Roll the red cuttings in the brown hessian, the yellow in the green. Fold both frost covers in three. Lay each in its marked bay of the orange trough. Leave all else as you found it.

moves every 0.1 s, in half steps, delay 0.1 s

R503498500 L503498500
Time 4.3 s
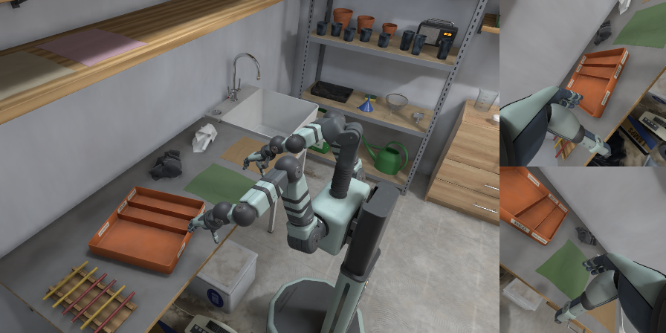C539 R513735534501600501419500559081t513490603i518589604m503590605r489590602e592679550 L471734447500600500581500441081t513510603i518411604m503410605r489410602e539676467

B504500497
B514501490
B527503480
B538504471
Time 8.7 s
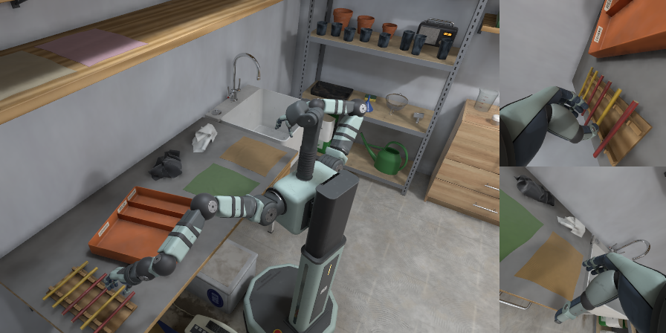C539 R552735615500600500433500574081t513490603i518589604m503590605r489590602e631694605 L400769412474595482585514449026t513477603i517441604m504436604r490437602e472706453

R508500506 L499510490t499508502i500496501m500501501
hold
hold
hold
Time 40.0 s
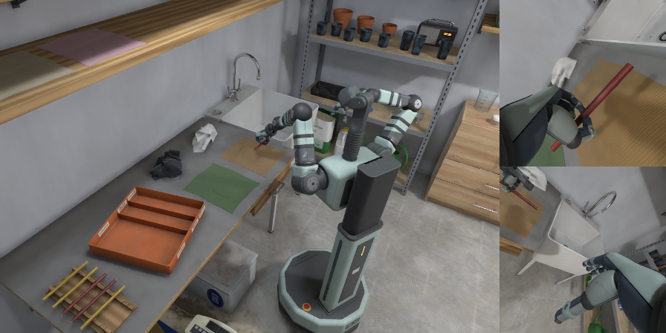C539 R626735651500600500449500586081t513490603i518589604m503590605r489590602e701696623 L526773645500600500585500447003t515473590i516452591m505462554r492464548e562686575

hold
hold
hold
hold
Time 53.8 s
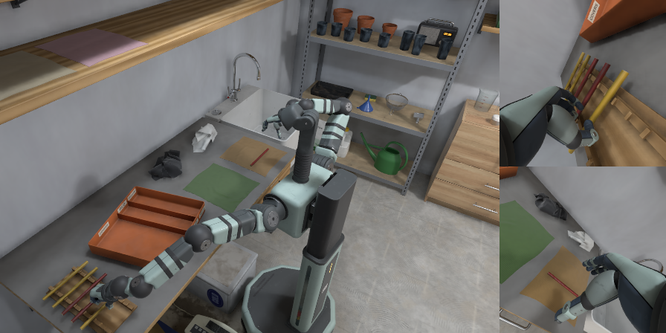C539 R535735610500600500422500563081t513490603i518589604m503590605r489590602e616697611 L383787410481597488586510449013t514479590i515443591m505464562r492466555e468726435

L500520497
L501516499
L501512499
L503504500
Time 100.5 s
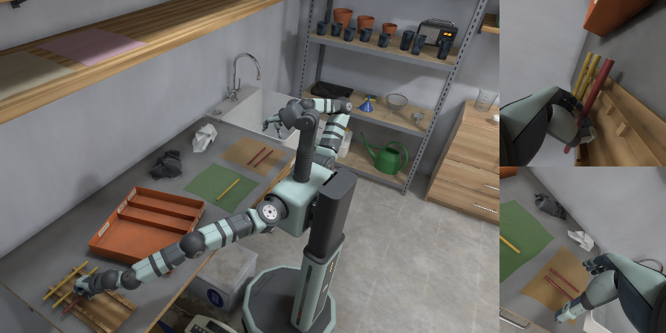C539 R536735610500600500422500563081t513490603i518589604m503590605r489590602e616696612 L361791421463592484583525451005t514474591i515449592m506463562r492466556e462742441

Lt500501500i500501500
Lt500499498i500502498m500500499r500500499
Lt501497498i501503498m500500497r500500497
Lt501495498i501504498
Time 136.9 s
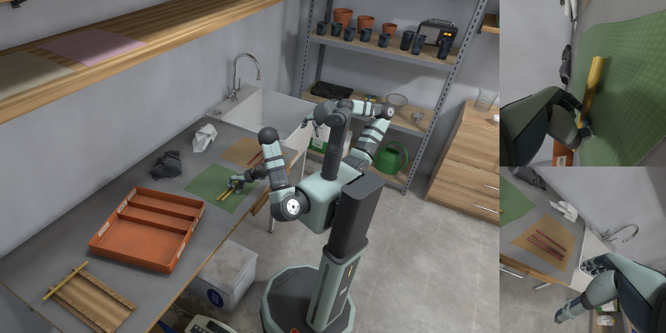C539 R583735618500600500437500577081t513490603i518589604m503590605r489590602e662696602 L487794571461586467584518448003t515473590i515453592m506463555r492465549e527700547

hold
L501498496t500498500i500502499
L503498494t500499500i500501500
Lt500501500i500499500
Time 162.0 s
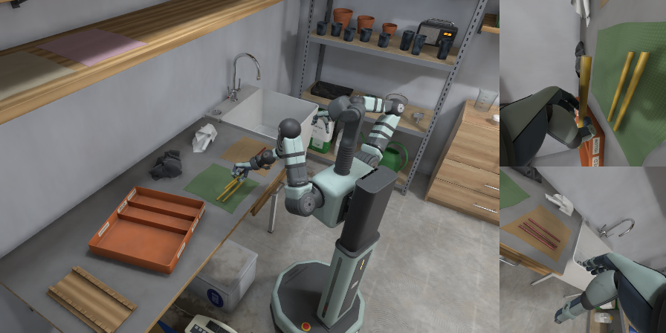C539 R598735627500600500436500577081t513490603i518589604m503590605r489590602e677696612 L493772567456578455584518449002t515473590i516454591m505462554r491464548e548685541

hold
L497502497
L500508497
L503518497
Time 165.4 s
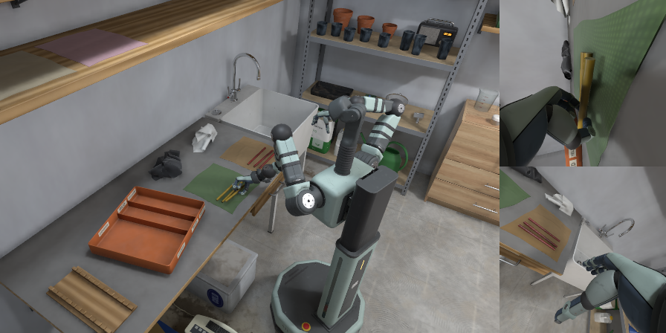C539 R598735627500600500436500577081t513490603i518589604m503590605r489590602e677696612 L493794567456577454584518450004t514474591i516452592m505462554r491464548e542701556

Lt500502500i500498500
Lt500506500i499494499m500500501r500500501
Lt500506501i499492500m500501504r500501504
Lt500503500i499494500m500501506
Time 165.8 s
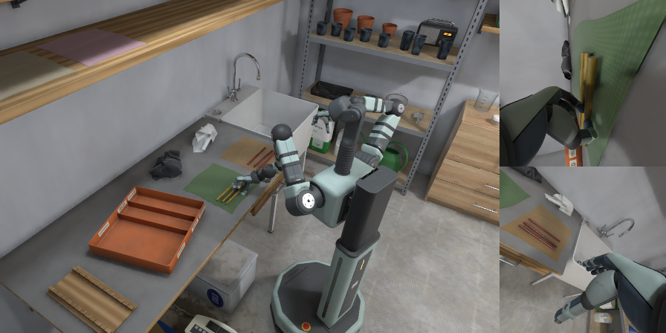C539 R598735627500600500436500577081t513490603i518589604m503590605r489590602e677696612 L493794567456577454584518450010t514477591i515448591m505462555r491464548e542701556

Lt500499500m500501506r500501505
Lr501501504
L501490499i500499500m500500502
L500474500r500501502
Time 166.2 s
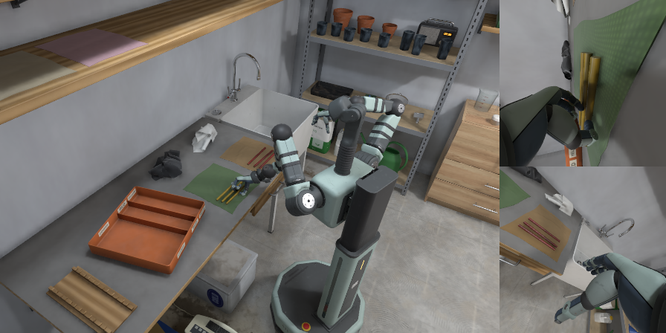C539 R598735627500600500436500577081t513490603i518589604m503590605r489590602e677696612 L493794567456577454584518450012t514478591i514444592m505464561r492466554e542701556

L497456497
L494440497r500500501
L486432494t500501500i500499500
L475432491
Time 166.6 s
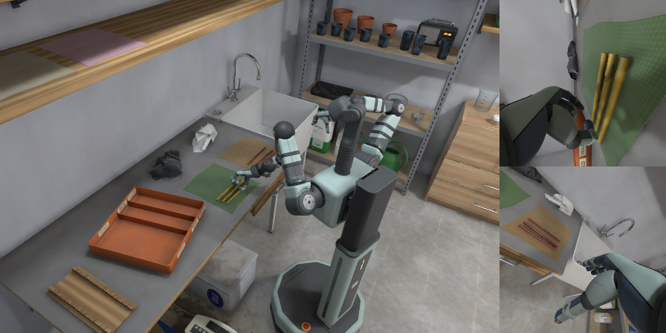C539 R598735627500600500436500577081t513490603i518589604m503590605r489590602e677696612 L492781567456577454584518450012t514478591i514443592m505464562r492466555e543692548

L463438488
L456442487
L458452488
L465466490
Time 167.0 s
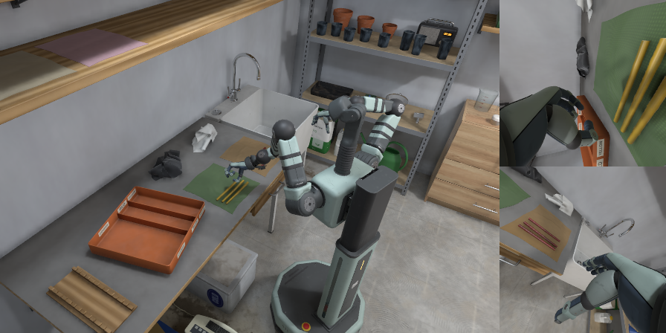C539 R598735627500600500436500577081t513490603i518589604m503590605r489590602e677696612 L485770565456577454584518449013t514479591i514442592m505464562r492466556e541686539

L479482493
L492492494
hold
hold
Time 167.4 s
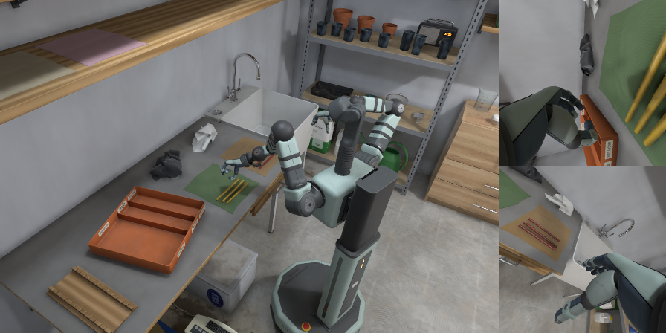C539 R598735627500600500436500577081t513490603i518589604m503590605r489590602e677696612 L481767564456577454584518449013t514479591i514442592m505464562r492466556e539684534

hold
R500496497 L501496499
R500486497e499488501 L501488499e496492504
R500474497e499474501 L500474497e493478504
R500462497e499462501 L500464497e496466504
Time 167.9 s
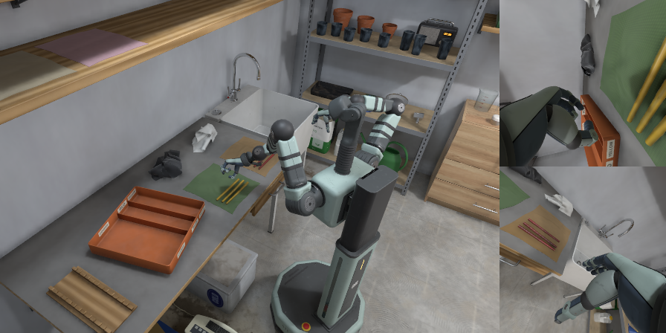C539 R598733627500600500436500577081t513490603i518589604m503590605r489590602e677695612 L481765564456577454584518449013t514479591i514442592m505464562r492466556e539683534

R500454497e499458499 L500456497500500500500e500460500
R501448496e497456497 L500448497e503456497
R501450496e497456497 L500450497e501456496
R500454497e497458500 L500456497e500460500
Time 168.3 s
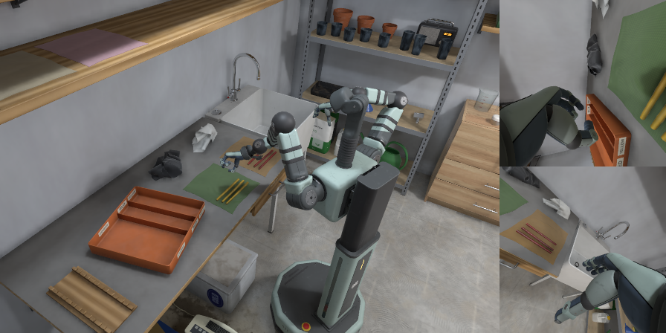C539 R598722627500600500436500577081t513490603i518589604m503590605r489590602e677684611 L481753564456577454584518449013t514479591i514442592m505464562r492466556e540672533

R499460499e499460501 L500462497e499462504
R499462499e499460501 L500462497e499462504
R500460497e499460501 L500460497e497462503
R501458496e499460501 L500458497e499460501
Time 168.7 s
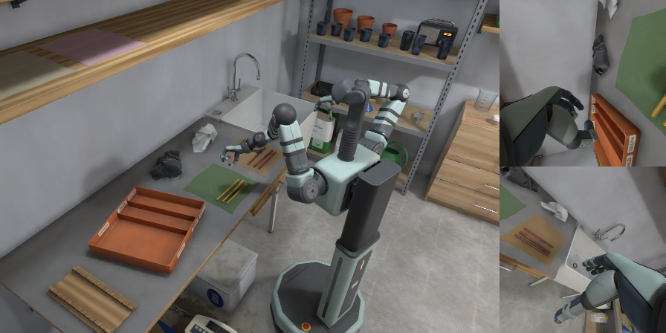C539 R598714627500600500436500577081t513490603i518589604m503590605r489590602e677677611 L481746564456577454584518449013t514479591i514442592m505464562r492466556e540665533

R501456496e499458501 L500458497e499460501
R500458497e499458501 L500458497e500460503
R500460497e499458501 L500460497e499462504
R500458497e499458501 L500458497e499460501
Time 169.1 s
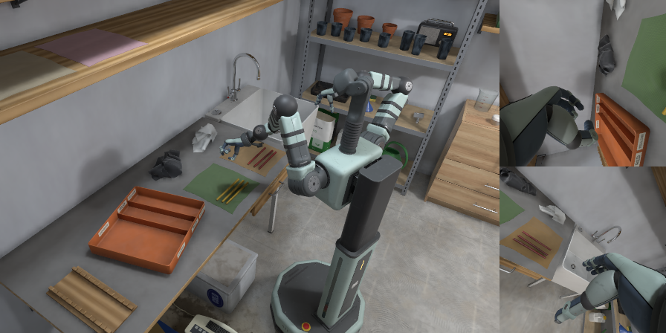C539 R598705627500600500436500577081t513490603i518589604m503590605r489590602e677668611 L481736564456577454584518449013t514479591i514442592m505464562r492466556e539656533

R500458497e499458501 L500458497e499460501
R500458497e499458501 L501458496e497460503
R500460497e500460503 L501462496e497462506
R500468497e500462506 L500470497e496466510
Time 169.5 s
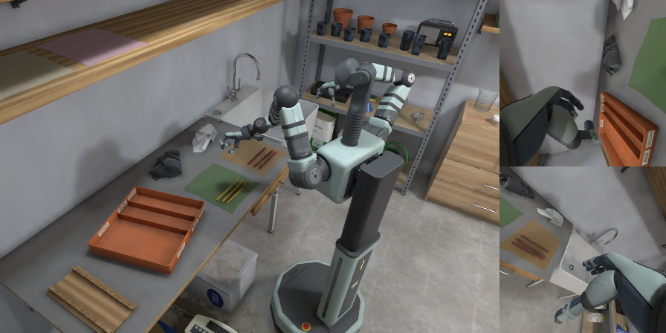C539 R598696627500600500436500577081t513490603i518589604m503590605r489590602e677659611 L481727564456577454584518449013t514479591i514442592m505464562r492466556e539647533

R500480497e500474506 L500480497e496478510
hold
hold
hold
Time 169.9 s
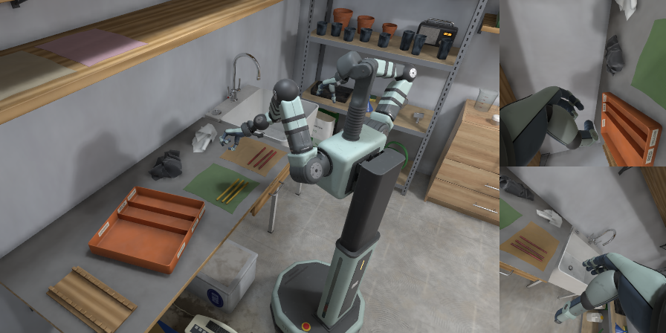C539 R598693627500600500436500577081t513490603i518589604m503590605r489590602e677654612 L481724564456577454584518450013t514479591i514442592m505464562r492466556e539642535

R500496494 L500496497
hold
B501499501
B504493506
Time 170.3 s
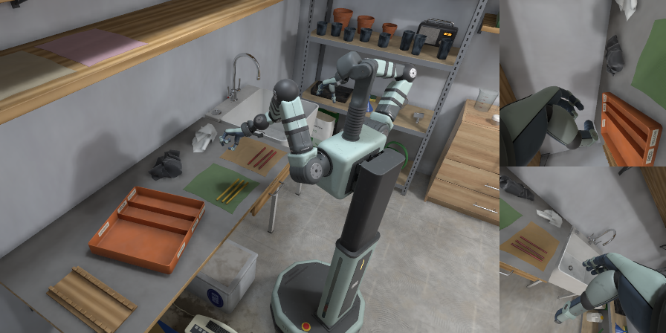C539 R598693627500600500436500577081t513490603i518589604m503590605r489590602e677654612 L481724564456577454584518449013t514479591i514442592m505464562r492466556e539642534

B511483515
B518472525
B525463533
B531455540
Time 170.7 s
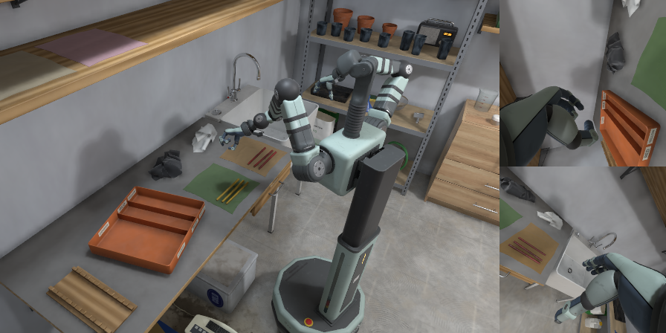C539 R595692634500600501432499573081t513490603i518589604m503590605r489590602e675654622 L481724565459578452587518454013t514479591i514442592m505464562r492466556e540642539

B534451544
B536449547
B535450546
B533452544
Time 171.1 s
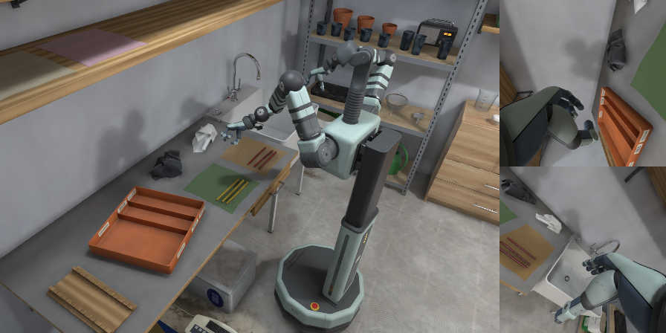C539 R586693658500600500423500563081t513490603i518589604m503590605r489590602e668654654 L483724574466577446592518466013t514479591i514442592m505464562r492466556e545642554

R500496492 B529458539
B524465532
B517474523
B510485513
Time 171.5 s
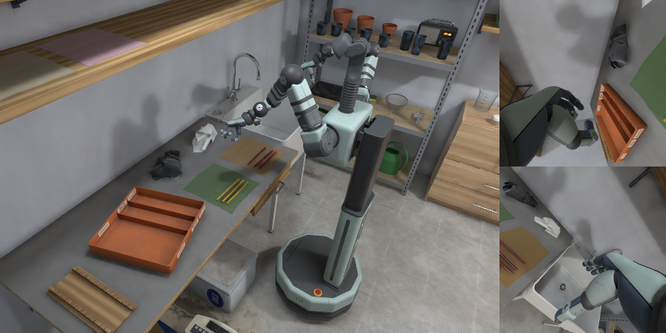C539 R577693675500600500416500554081t513490603i518589604m503590605r489590602e658653681 L483724580472577443596518477013t514479591i514442592m505464562r492466556e547641567

hold
hold
hold
hold
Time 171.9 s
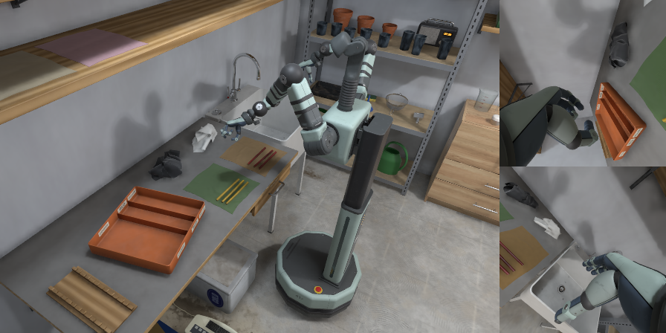C539 R575692675500600500415500553081t513490603i518589604m503590605r489590602e655653686 L483724579473577443596518478013t514479591i514442592m505464562r492466556e547641569

hold
hold
hold
hold
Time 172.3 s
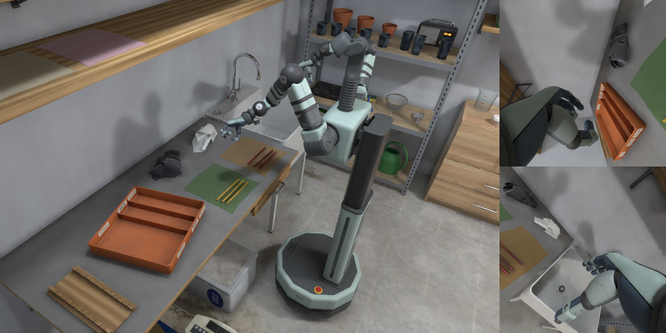C539 R575693677500600500415500553081t513490603i518589604m503590605r489590602e655654686 L483724581473577443596518478013t514479591i514442592m505464562r492466556e547642570

hold
Li500499501m500500501
Lt501504505i499494507m499500507r500501502
R500500500 L500500500t500514512i500483513m499495523r500502516
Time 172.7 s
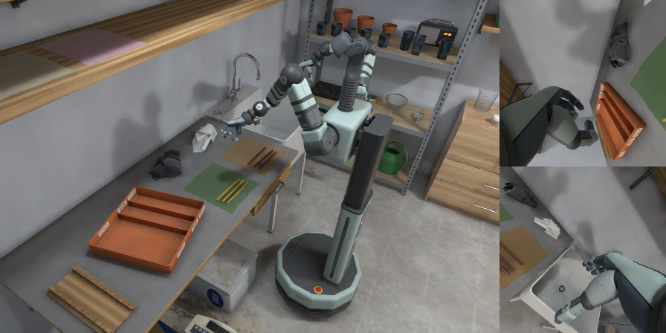C539 R575692676500600500415500553081t513490603i518589604m503590605r489590602e655654686 L483724580473577443596518478015t514479592i514441594m505464564r492466556e548642570

Lt502526513i501474512m498468540r498484539
Lt499525508i504477505m499449535r497456544
Lt498519501i502491500m501457520r497444529
Li502496499m499476504r500457509
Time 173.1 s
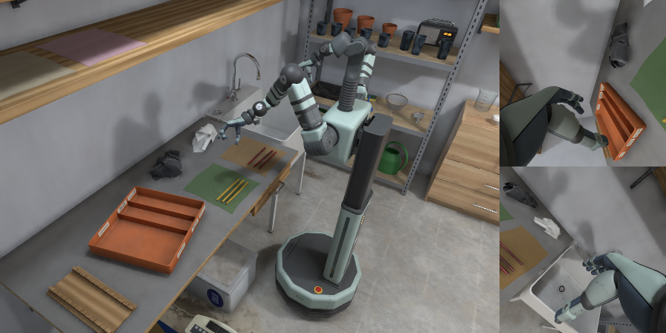C539 R575693676500600500415500553081t513490603i518589604m503590605r489590602e655654686 L483724580473577443596518478070t514504605i516414605m504429605r489443600e547642570

Lm499488500r501482499
Lr501492499
hold
hold
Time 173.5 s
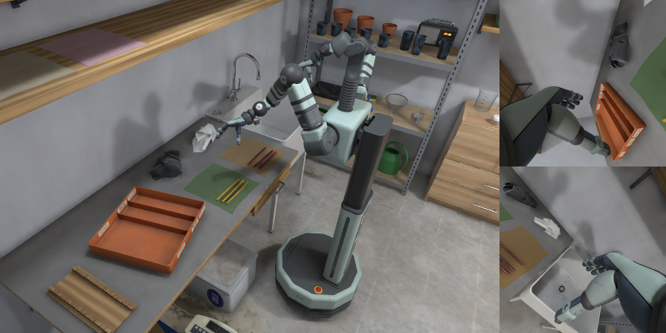C539 R575693676500600500415500553081t513490603i518589604m503590605r489590602e655654686 L483724580473577443596518478081t513510603i518411604m503411606r490411602e547642570

R491504503m500499500 L500500500506502497500m500500499r499500500
R483512511499500501500t500501501i500499501m500498500r500498500 L500498503511506492500t500499501i500502501m500502500r500502500
R474518517497500503500t500505501i500497501m500499500 L498498507517510489500m500502500
R467524521496500501500t500501500i500499500m500499500r500499500 L498500510520510486500t500497501
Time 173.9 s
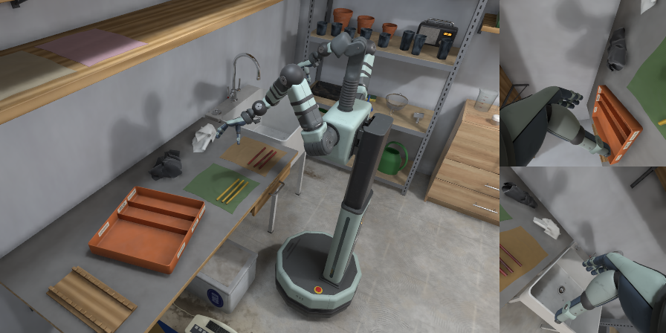C539 R573695678499600499415500553081t513490603i518588605m503588605r489589602e654654687 L483724581474581448596515476081t512510603i518412605m503411605r489411602e547641567

R463528522496500501500t500503501i500499500m500499500r500499500 L500502511523510483500r500502500
R463530522496500504500t500509502i500496501m500497500r500497500 L500502511526512483500t500494502i500504501m500503500r500503500
R464532521496500504500t500502501i500500499 L501504513526514483500t500498501i500503501m500502500r500502500
R466532519497500503500t500505501i500499500m500497500r500496500 L504504513526514483500t500496501i500501501m500500499r500503500
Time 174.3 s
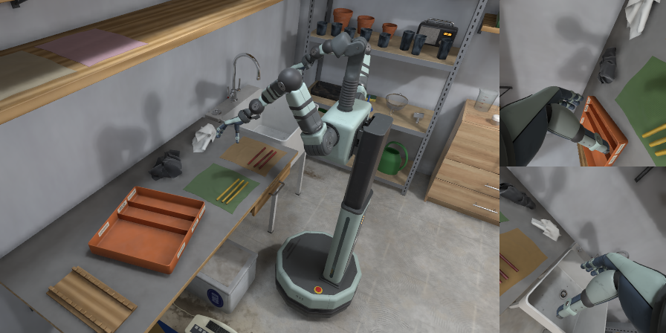C539 R565701683497600495415500553075t513497605i517581607m503587605r490586602e650657691 L483725585480592465595509469079t513506605i518415605m503414606r490414602e544639553

R466536516497500503500t500515502i500494501m500494501r500498500 L505506514526512483500t500493501i500502501m500501500
R467538515496500504500t500500499i500504498m500497500r500498500 L507508516524512485500t500499500i500502500m500502500
R467542515496500504500t500498499i500505498m500497500r500498500 L507510518523512483500t500500499m500505500r500503500
R469546514496500504500t500494498i500507498m500497500r500496500 L510512519524514482500t500500499i500501499m500505500r500504500
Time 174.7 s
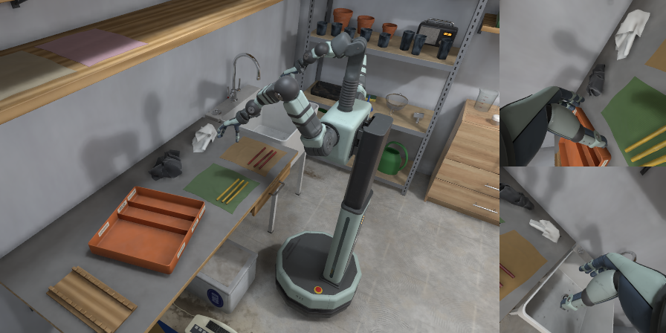C539 R557709687496600492415500553064t513503606i517577608m503582606r490583602e645660694 L484727589489598484592504461073t513502605i517418606m503415605r490416602e540641539

R469552511496500504500t500499499i500505498m500497500r500496500 L512516521526514483500t500498499i500503499m500505500r500504500
R469556508497500503500t500502499i500502498m500496500r500495500 L515520521526512483500t500497500m500505500r500504500
R472562502497500503500t500503499i501499498m500496499r500496500e469528519 L518524524523510483500t500496500i500504500m500505500r500505500
R473568498497500503500t500505501i500504499m500499500r500498500 L522528529520510486500i500502500m500501500r500506500
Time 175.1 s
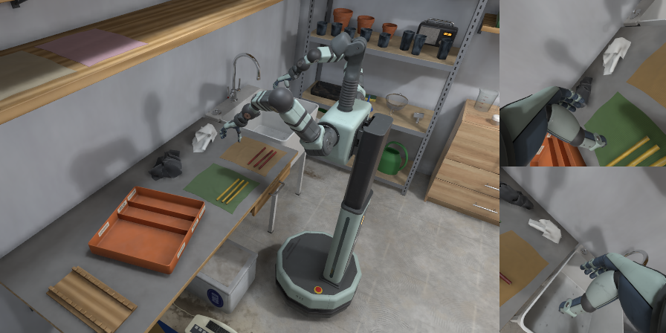C539 R550721690494599489415500553066t513501605i517580607m503578605r490578602e640664697 L487731595501600503588501452066t513500605i517421605m503421605r490421602e535647529

R477570494497500503500t501519500i500495501m500493500r500497500 L525530531516508490500t500492500i500504500m500501500
R483568491t500503500i500499499m500497500 L526530530510506493500t500499500m500503500r500501500
R490566484t500501499i500494499m500495500r500495500 L529532527t500497500i500505500m500505500r500503500
R493564479t499498500i500495499m500495500r500495500 L531536526t500496500i500506500m500505500r500505500
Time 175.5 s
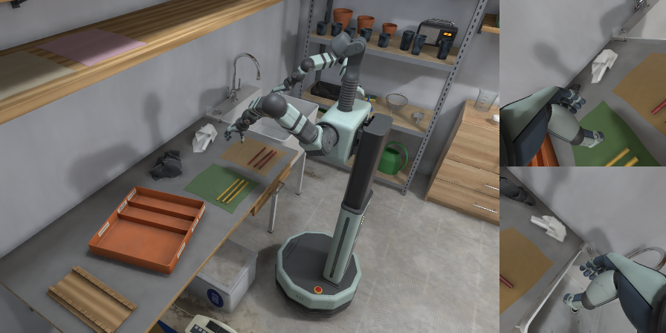C539 R544739687492599488415500553053t513509605i517576606m504573605r490574602e632670701 L492739603508599512585500448057t513495605i517425605m503425605r490426602e528652529

R496562470t500503500i500492500r500495500 L534542523t500496500i500506500m500505500
R499558465t500504500i500490500m500495500r500495500 L537550518t500495500i500505500m500505500r500505500
R503558458t500503500i500492500m500495500r500495500 L541554513501500499500i500505500m500505500r500505500e474522539
R504558452t500503500i500497500m500495500r500495500 L545558512t500495500i500505500m500505500r500505500
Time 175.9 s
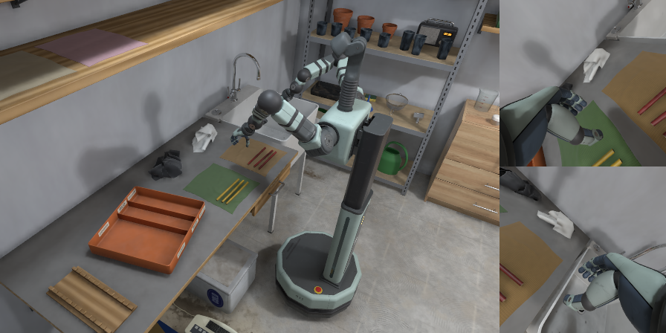C539 R544750682492599487415500553044t513511605i517567606m504568605r490569602e626673702 L499748607508599512585500448047t513491605i517431605m503430605r490431602e526653536

R506560446t500504500i500496500m500495500r500495500e448524498 L548564512i500505500m500505500r500505500
R508562445i500494500m500495500r500495500 L552568514t500496500i500505500m500505500r500505500
R509562444t500504500m500496500r500495500 L556570512t500496500i500505500m500505500r500505500
R514562442t500504500i500496500m500496500r500495500 L556570509t500496500i500505500m500505500r500504500
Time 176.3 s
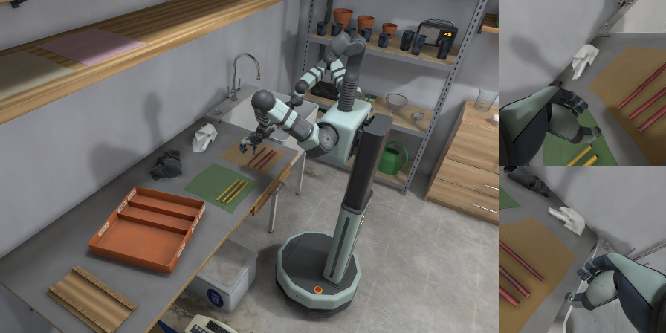C539 R545764670492599487415500553034t513515605i517562606m504562605r490563602e615677701 L509762610508599512585500448037t513486605i517437605m503436605r490438602e520659548

R516564442t500505500 L558568508t500495500m500504500
R518564441t500507499i500495499 L559566507t500498500i501500500m500501500
R521562444t500501500i500499500 L559560504t500495499i500502500m500501500
R523556447t499500500e434544466 L559554501t500499500i500501500
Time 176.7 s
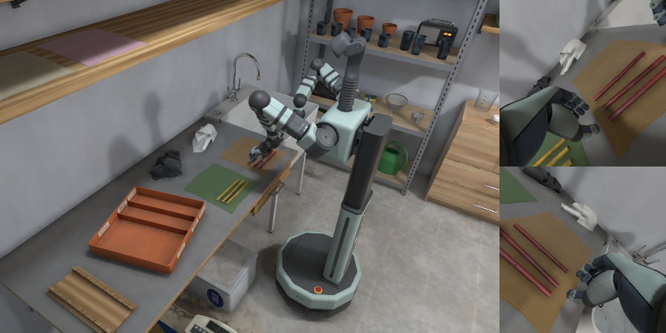C539 R548778658492599487415500553024t513521604i517557605m504558605r490559602e599683696 L521778613508599512585500448029t513482605i518441605m503440605r490441602e518669567

R523544455t500499500e443542467 L551542498t500497500m500501500
R520532466e458530471 L541530496501500499500t499500500
R513516479e478516483 L524516496i500499500
Re493508496
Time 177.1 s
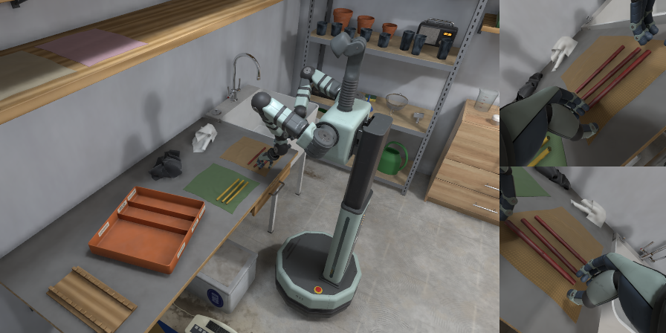C539 R553787649492599487415500552025t513520604i517558606m504558605r490559602e585692687 L531787613508599513585500448026t512480604i518442605m503441605r490441602e521679584

hold
hold
R503502494501500499500 L500500500
R504506490 L500504500
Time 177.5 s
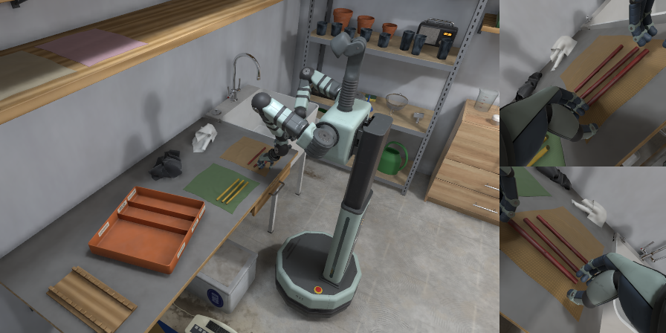C539 R553787649492599487415500553025t513520604i517558606m504558605r490559602e585692687 L531787613508599513585500448026t512480604i518441605m503441605r490441602e521679584

R504512487 L499508501499500501500
R503516486 L497512503
R499518490 L496514507e487516490
R496520496 L491516508501500501500e485520487
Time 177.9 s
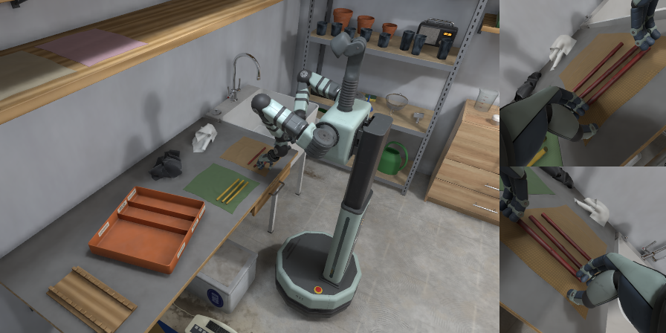C539 R553790646492599487415500552025t513520604i517558606m504558605r490559602e581695684 L529789614508599512585500448026t512480604i518441605m503441605r490441602e520682583

R494516500 L491514506
R494508503 L494508503
R499502501
L503500500
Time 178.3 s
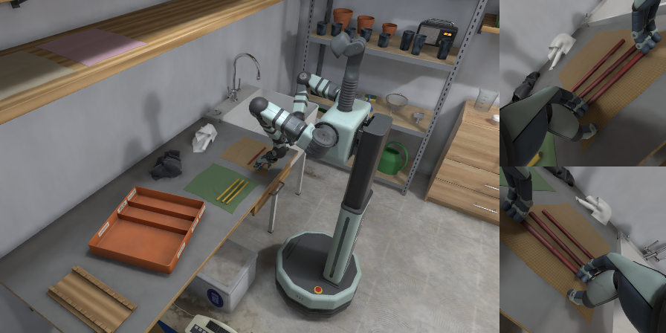C539 R552793647492599488415500552025t513520604i517558606m504558605r490559602e582697685 L528792615507599513585500448026t512480604i518441605m503442605r490441602e519684583

Rm500501500
hold
hold
hold
L503498500
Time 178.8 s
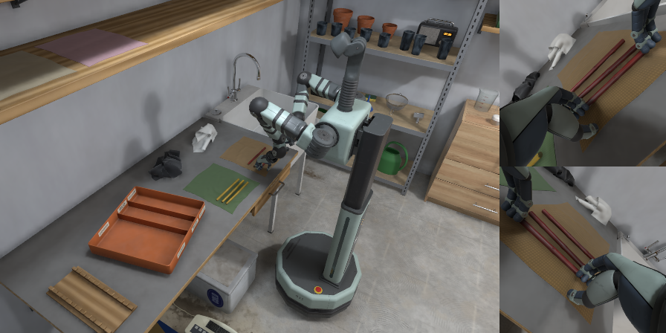C539 R552793647492599488415500552025t513520604i517558606m504559605r490559602e582697685 L528792615507599513585500448026t512480604i518441605m504442605r490441602e519685583

L504498501m500499500
hold
L503500500
R501500496
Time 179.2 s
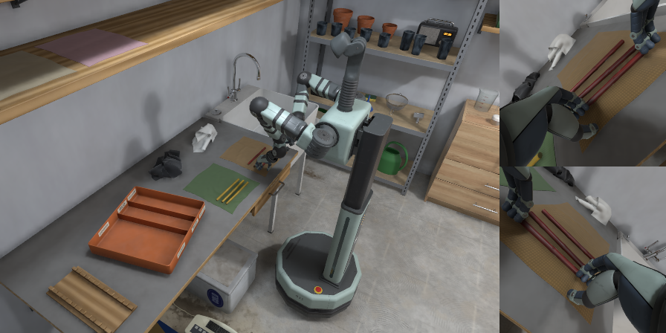C539 R552793647492599488415500552025t513520604i517558606m504559605r490559602e582697685 L528792615507599513585500448026t512480604i518441605m503441605r490441602e519684583

hold
hold
hold
R501500499 L503502500
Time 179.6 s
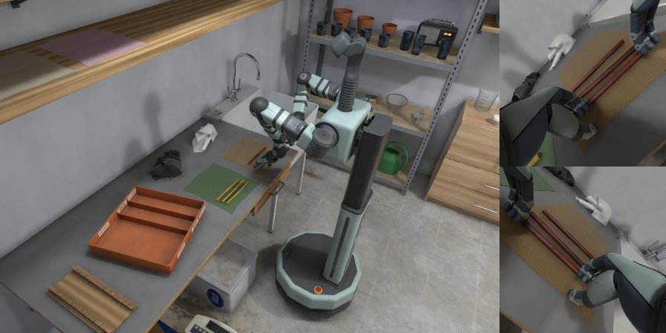C539 R552793647492599488415500552025t513520604i517558606m504559605r490559602e582697685 L528792615507599513585500448026t512480604i518441605m504442605r490441602e519685583

R501502499
R501504499 L501502499m500499501
R500504497
R500504497 L501502499
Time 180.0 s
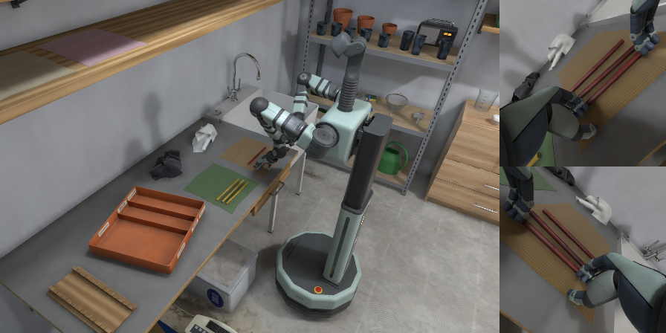C539 R552794647492599488415500553025t513520604i517558606m504557605r490559602e582698685 L528792615507599513585501448026t512480604i518441605m504442605r490441602e519685583

hold
Lm499498501
Rm499503501 L501504501m499497501
Rm499503502r499501500
